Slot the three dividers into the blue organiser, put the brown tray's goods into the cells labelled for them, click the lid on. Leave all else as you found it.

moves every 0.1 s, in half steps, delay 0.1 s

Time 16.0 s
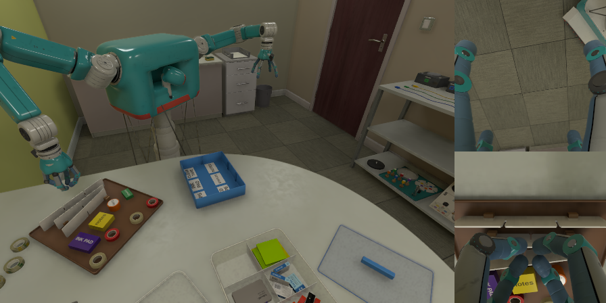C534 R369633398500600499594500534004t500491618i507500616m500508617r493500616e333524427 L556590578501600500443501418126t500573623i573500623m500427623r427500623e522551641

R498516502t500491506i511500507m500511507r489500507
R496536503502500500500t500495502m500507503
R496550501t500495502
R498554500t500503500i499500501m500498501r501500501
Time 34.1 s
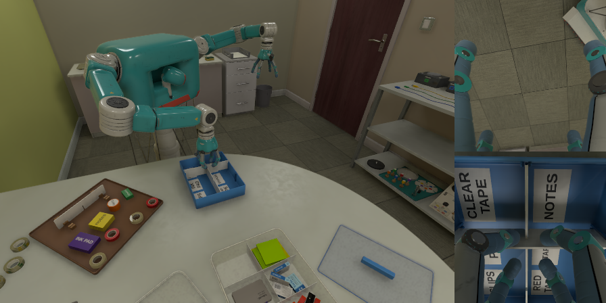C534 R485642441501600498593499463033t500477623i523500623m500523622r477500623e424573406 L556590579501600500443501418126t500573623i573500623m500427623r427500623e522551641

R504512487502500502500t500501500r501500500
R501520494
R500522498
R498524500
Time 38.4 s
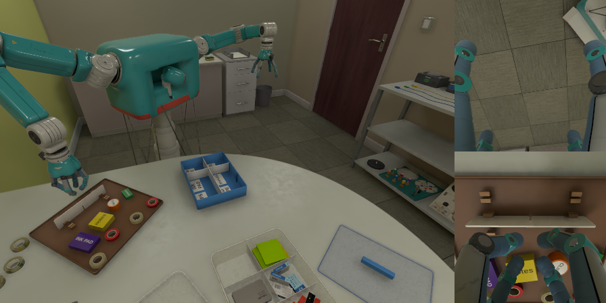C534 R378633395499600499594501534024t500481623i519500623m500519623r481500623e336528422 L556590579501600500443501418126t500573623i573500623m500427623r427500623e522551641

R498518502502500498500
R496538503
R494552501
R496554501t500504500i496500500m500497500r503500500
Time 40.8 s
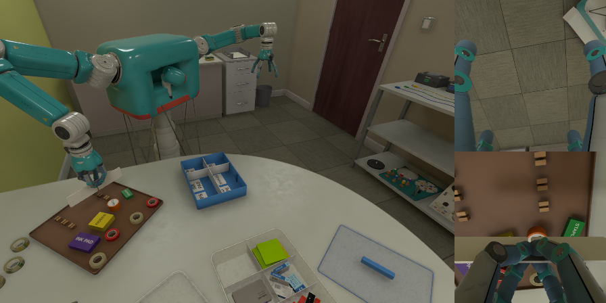C534 R400631401500600500598500518000t500495622i506500623m500508622r492500622e342535413 L556590578501600500443501418126t500573623i573500623m500427623r427500623e522551641

R632498533500524498500
R630498532500524498500e597562440
R630498534500524500500
R630498534500524500500t500529475i462500457
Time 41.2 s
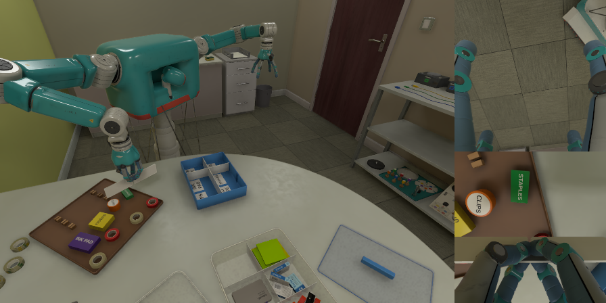C534 R428631408500600500600500500000t500495622i506500623m500508622r492500622e362548400 L556590578501600500443501418126t500573623i573500623m500427623r427500623e522551641

R630500536500526498500
R630498534500526498500
R628498534500524500500
R628500534500524500500
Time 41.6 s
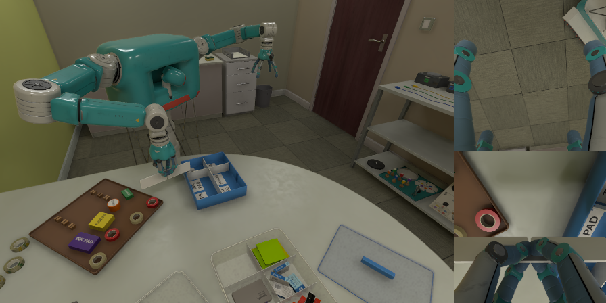C534 R457631415500600501598500482000t500495622i506500623m500508622r492500622e389559395 L556590578501600500443501418126t500573623i573500623m500427623r427500623e522551641

R628502534500524498500
R624506533500522498500
R615512532500520500500e615520538
R588514525498516500500i462500456m500463463e590512537
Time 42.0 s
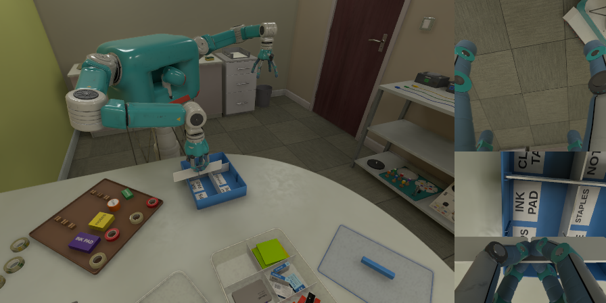C534 R481632421500600501594500467000t500495622i506500623m500508622r492500622e409565399 L556590578501600500443501418126t500573623i573500623m500427623r427500623e522551641

R558510516498512498500e554514527
R526504508e525510514
R507500503
hold
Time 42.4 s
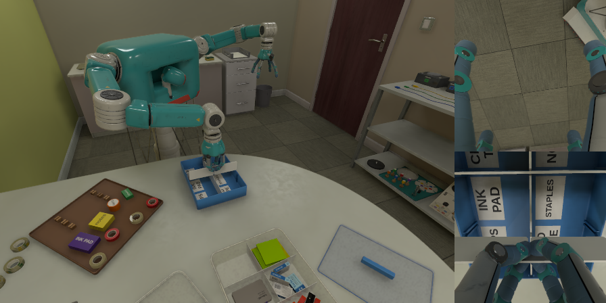C534 R492634424500600500592500460000t500495622i506500623m500508622r492500622e423567405 L556590578501600500443501418126t500573623i573500623m500427623r427500623e522551641

R498496500
hold
hold
R498496500i462500455r537500463
R496496501
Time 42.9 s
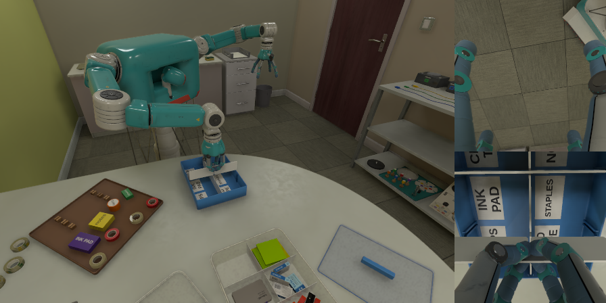C534 R492634424501600500592499460000t500495622i506500623m500508622r492500622e423567405 L556590578501600500443501418126t500573623i573500623m500427623r427500623e522551641

hold
hold
hold
R503508495500498498500
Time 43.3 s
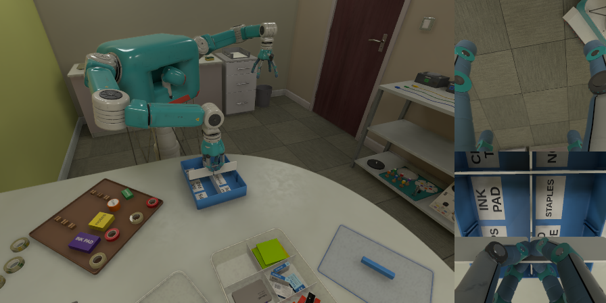C534 R491634424501600500592499460000t500495622i506500623m500508622r492500622e422567405 L556590578501600500443501418126t500573623i573500623m500427623r427500623e522551641

R504520491497496496500
R503522493
R502518498
R500516500i461500454
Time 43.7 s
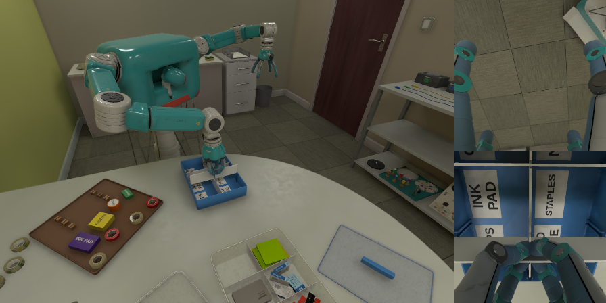C534 R492639422502600499592497462000t500495622i506500623m500508622r492500622e423570405 L556590578501600500443501418126t500573623i573500623m500427623r427500623e522551641

R498516500
R498518500
R498522500
R498526500
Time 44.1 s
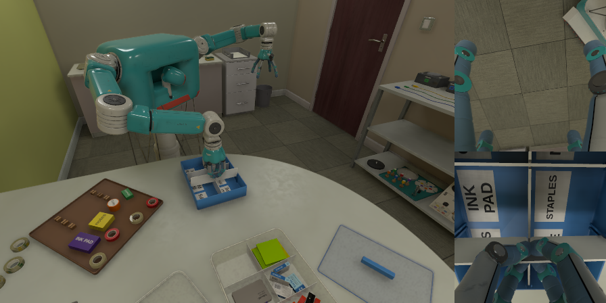C534 R492642422502600499592497462000t500495622i506500623m500508622r492500622e423571406 L556590579501600500443501418126t500573623i573500623m500427623r427500623e522551641

R498524500
R496516501
hold
hold
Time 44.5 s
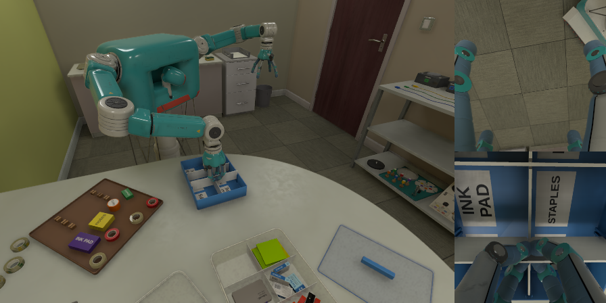C534 R492645422503600499592497462000t500495622i506500623m500508622r492500622e423573406 L556590579501600500443501418126t500573623i573500623m500427623r427500623e522551641

R498504500t500516489i475500480m500478485r522500484
R498502500t500499500i499500500m500499500r501500500
R498500500t500498500i501500500m500501500r499500500
R498498500t500498500i503500500m500503500r497500500
R498496500t500497499i503500499m500503499r497500499
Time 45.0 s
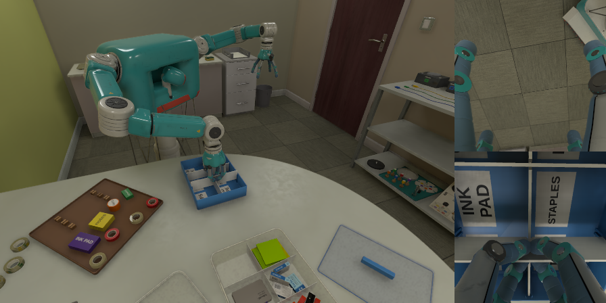C534 R492645422502600499592497462005t500492623i508500624m500510622r490500622e423573406 L556590579501600500443501418126t500573623i573500623m500427623r427500623e522551641

R500494500t500492500i510500499m500508500r492500500
R500484500t500486500i515500499m500515500r485500500
R500474500500500502500t500487500i513500500m500513501r488500501
R501468496t500493500i507500500m500506501r494500501
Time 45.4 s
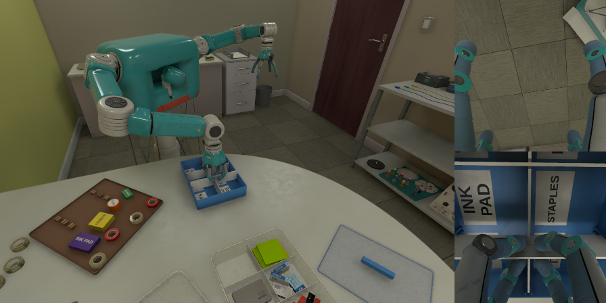C534 R492643422502600499592498462023t500482623i517500622m500518622r482500622e423573406 L556590578501600500443501418126t500573623i573500623m500427623r427500623e522551641

R503468491502500502500i502500501
R505482485503500504500
R507500482
R504516489
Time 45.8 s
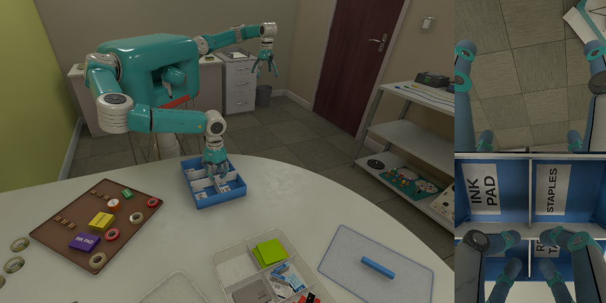C534 R494640419500600500592500462031t500478623i522500623m500522623r478500623e424571406 L556590578501600500443501418126t500573623i573500623m500427623r427500623e522551641

R501524496
R498526500
R498528500t500501500i496500499m500496499r504500499
R498528500t500505499i491500497m500491497r509500497
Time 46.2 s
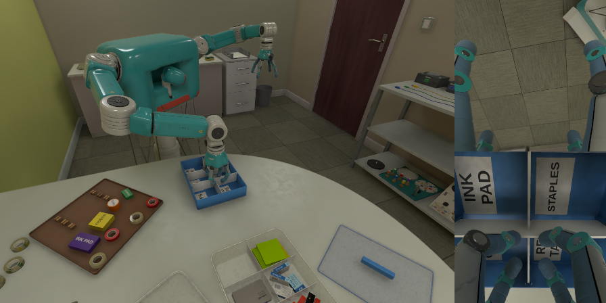C534 R494644419500600500593500462030t500478622i521500623m500521623r479500623e425573407 L556590579501600500443501418126t500573623i573500623m500427623r427500623e522551641

R498524500t500507497i489500495m500488495r512500495
R496518501t500505498i492500497m500492496r508500496
Rt500500501i499500500m500498499r502500499
Rt500496503i503500502m500502501r497500501
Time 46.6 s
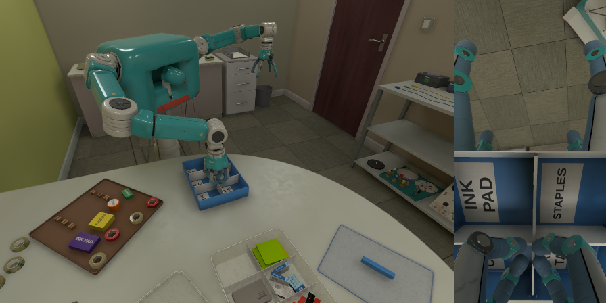C534 R494646419500600500593500462014t500486619i511500619m500513620r488500619e425575408 L556590579501600500443501418126t500573623i573500623m500427623r427500623e522551641

Rt500495504i505500503m500503502r496500503
R498510500t500494504i507500503m500505502r494500503
R498500500i508500503m500505502r495500502
R498488500r496500501
R498472498m500503501e499478494
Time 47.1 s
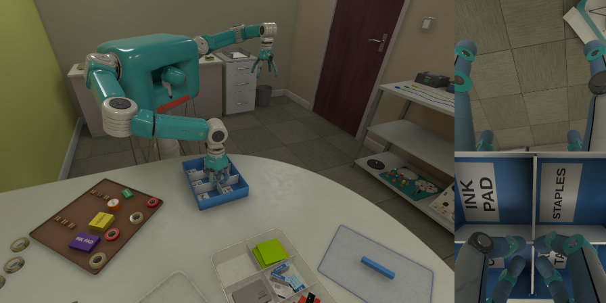C534 R494645419499600500593501462022t500482622i517500621m500518622r482500622e425574408 L556590578501600500443501418126t500573623i573500623m500427623r427500623e522551641

R498456500t500496501i505500502m500504501r496500501
R498466500m500503501
R498486502
hold
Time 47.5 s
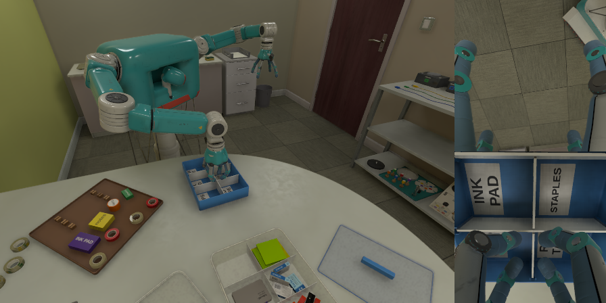C534 R494639419500600500592500462029t500479623i521500623m500521623r479500623e424570406 L556590579501600500443501418126t500573623i573500623m500427623r427500623e522551641

hold
Rt500500501
Rt500493503i511500503m500508503r490500503
Rt500476505i533500504m500524505r466500504
Rt500460503i556500496m500541503r443500497
Rt500460499i557500489m500544498r442500489
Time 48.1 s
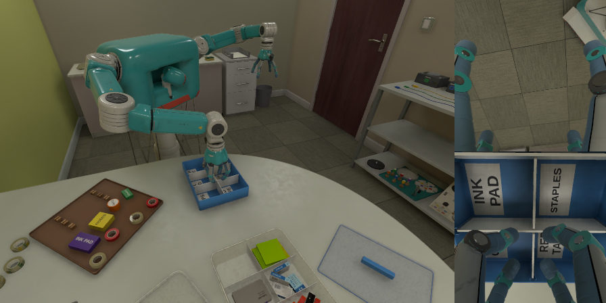C534 R494640419500600500592500462044t500471626i531500626m500528626r470500626e424570406 L556590578501600500443501418126t500573623i573500623m500427623r427500623e522551641

Rt500469495i541500486m500532495r459500486
Ri522500489r478500488
Ri511500493r489500492
Rt500498499i509500494m500503499r490500492
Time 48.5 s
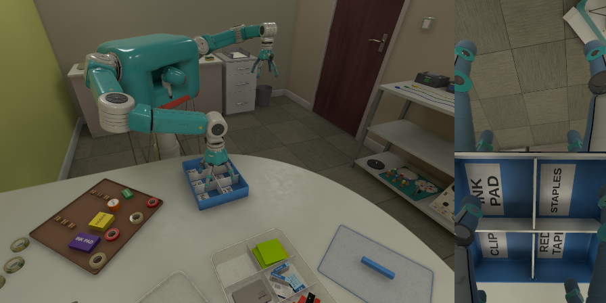C534 R494640419500600500592500462126t500428624i587500615m500571624r412500615e424570406 L556590578501600500443501418126t500573623i573500623m500427623r427500623e522551641

R496496501500498500500t500505500i508500494m500497500
R487484494500490500500t500513500m500488500
R471472487500482500500
R445460477500466500500t500510499m500490499
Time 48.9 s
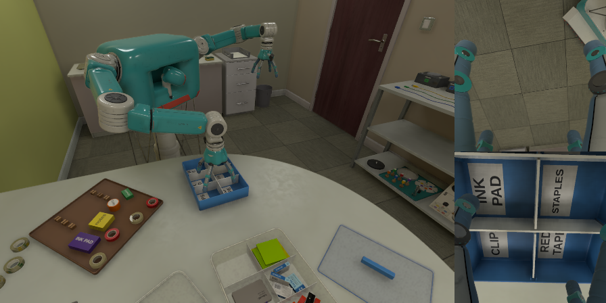C534 R492638418500600500594500467116t500436624i596500609m500565624r404500609e421568405 L556590578501600500443501418126t500573623i573500623m500427623r427500623e522551641

R419456466500452500500t500507499m500490499
R398466453500444500500t500505500m500489500
R385482448500440500500t500505500m500488500
R381494448502440500500t500505500m500488500
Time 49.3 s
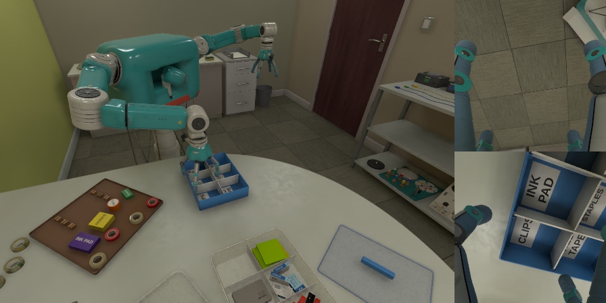C534 R477631411500600500600500496097t500444623i596500609m500554623r404500608e407563398 L556590578501600500443501418126t500573623i573500623m500427623r427500623e522551641

R379496449502440500500t500507500m500489500
R379498447500438500500t500508500m500495500e388464498
R381498446500438500500t500508500m500495500e396458509
R381498446500438502500t500508500
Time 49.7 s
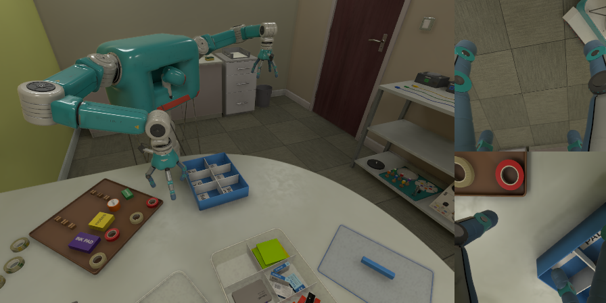C534 R451631400500600500591500541078t500451623i596500609m500542623r404500608e381557395 L556590578501600500443501418126t500573623i573500623m500427623r427500623e522551641

R379498447500438502500t500497500
R379498447500438500500t500506499i499500501m500486497r502500502
R381504448500440500500t500503500i500500499m500499500r499500500
R388512451500442500500t500508499i499500500m500492498r501500501
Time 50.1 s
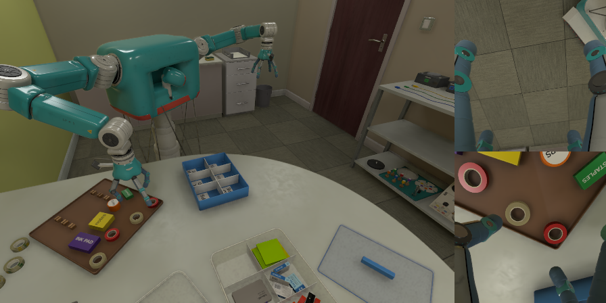C534 R422631387500600500560500580065t500457623i596500609m500535622r404500609e356546402 L556590578501600500443501418126t500573623i573500623m500427623r427500623e522551641

R400516455500446500500t500502500i501500499m500506501r499500500
R425514465500460500500i502500498
R451510478500474500500t500499501i502500498
R476506490498486500500i503500497
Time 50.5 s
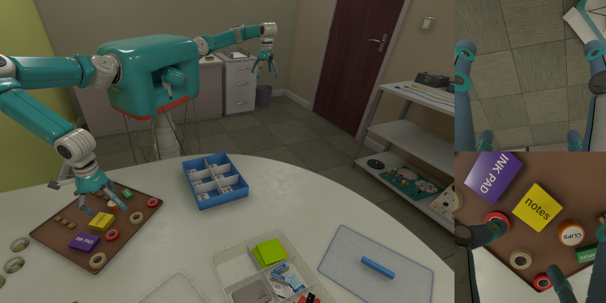C534 R403634378500600500530500595063t500461623i594500611m500537623r405500609e348542407 L556590578501600500443501418126t500573623i573500623m500427623r427500623e522551641

hold
Ri502500498
hold
hold
Ri502500498
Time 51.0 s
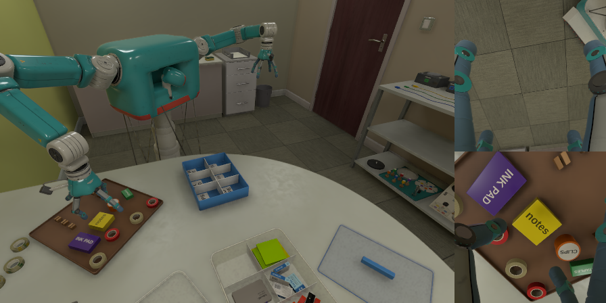C534 R401635377500600499526501597065t500460623i592500612m500539623r404500608e348542407 L556590579501600500443501418126t500573623i573500623m500427623r427500623e522551641

hold
R502498502i502500498
Ri504500496
hold
R500498500
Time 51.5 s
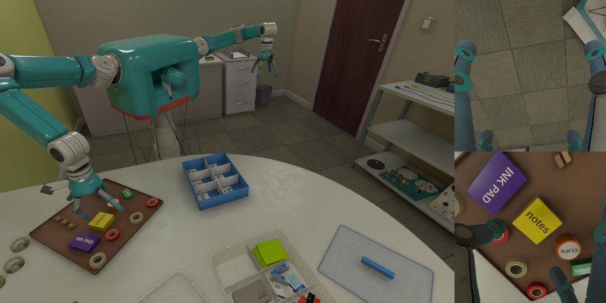C534 R402635377500600499526501597065t500460623i592500612m500539623r404500608e348542407 L556590579501600500443501418126t500573623i573500623m500427623r427500623e522551641

hold
R502508502
R507528503
R509546504
R509556504
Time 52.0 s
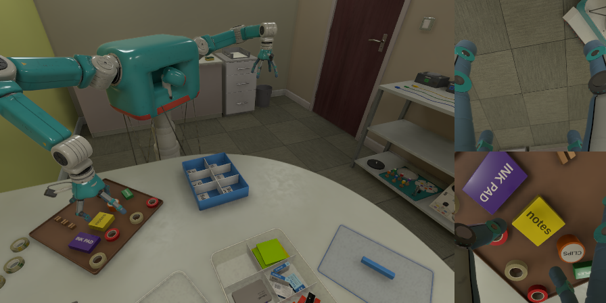C534 R403641378500600499526501597065t500460623i592500612m500539623r404500608e350546405 L556590579501600500443501418126t500573623i573500623m500427623r427500623e522551641

R507554503
R502544502
R498532500500500500500t500505500m500495500
R498524500
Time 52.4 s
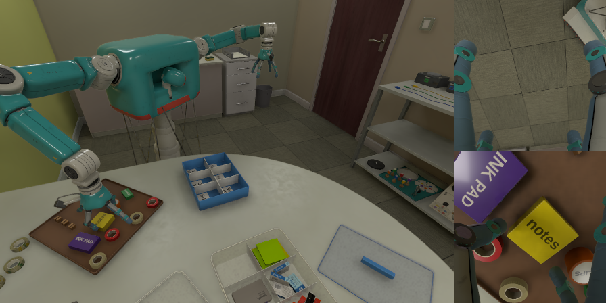C534 R404651378500600500526500597064t500461623i592500612m500539623r404500608e354552403 L556590578501600500443501418126t500573623i573500623m500427623r427500623e522551641

R498514500t500506500
Rt500506500m500495500
Rt500506500m500495500
Rt500506500
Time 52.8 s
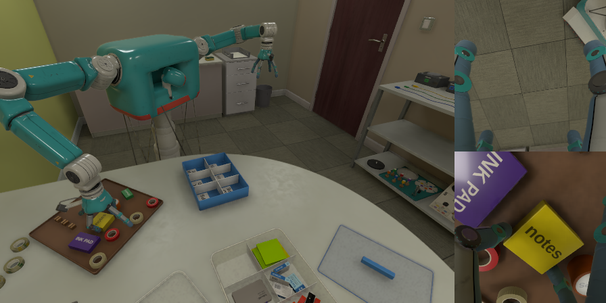C534 R404653378500600500526500597054t500467624i592500612m500534623r404500608e354553402 L556590579501600500443501418126t500573623i573500623m500427623r427500623e522551641

Rt500503499m500497499
R500494502t500506498i502500498m500491498r503500503
R500488502t500510496i499500501m500486495r505500504
R500474500i497500503m500485496r505500504
R502458502t500510497i496500503m500485496r505500504
